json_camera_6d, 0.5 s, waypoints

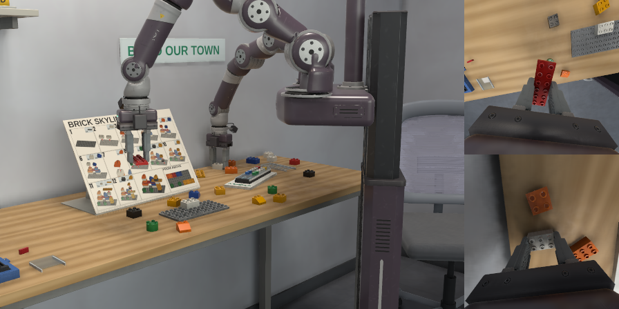R -51 38 2221, 0 98 19, 86 10 -51, 46. L -241 7 1432, 0 98 19, 93 -7 35, 31. Base. Camera 1261, -1 -98 -19
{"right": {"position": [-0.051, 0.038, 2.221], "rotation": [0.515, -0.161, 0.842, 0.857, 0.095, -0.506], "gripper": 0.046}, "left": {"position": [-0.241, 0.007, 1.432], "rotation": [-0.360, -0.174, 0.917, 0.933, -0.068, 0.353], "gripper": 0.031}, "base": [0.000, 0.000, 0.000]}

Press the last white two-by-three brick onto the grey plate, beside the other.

{"right": {"position": [-0.051, 0.005, 2.184], "rotation": [0.524, -0.163, 0.836, 0.852, 0.099, -0.515], "gripper": 0.036}, "left": {"position": [-0.240, 0.006, 1.432], "rotation": [-0.360, -0.182, 0.915, 0.933, -0.078, 0.351], "gripper": 0.000}, "base": [0.000, 0.000, 0.000]}
